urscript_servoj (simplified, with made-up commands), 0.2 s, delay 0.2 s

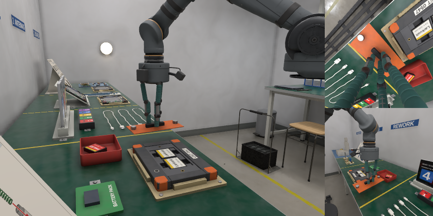R joints 7 8 45 87 -15 55 -71, 627 -134 69, 0 -1 -100, -66 75 -1, 22. Torso joints 742. Base. Camera 398 581 286, 26 -94 -22, -96 -27 0
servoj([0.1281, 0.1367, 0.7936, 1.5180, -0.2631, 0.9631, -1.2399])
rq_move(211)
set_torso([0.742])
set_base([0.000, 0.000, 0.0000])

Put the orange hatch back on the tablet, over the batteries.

servoj([0.0985, 0.1111, 0.7137, 1.6564, -0.2434, 0.9012, -1.4498])
rq_move(234)
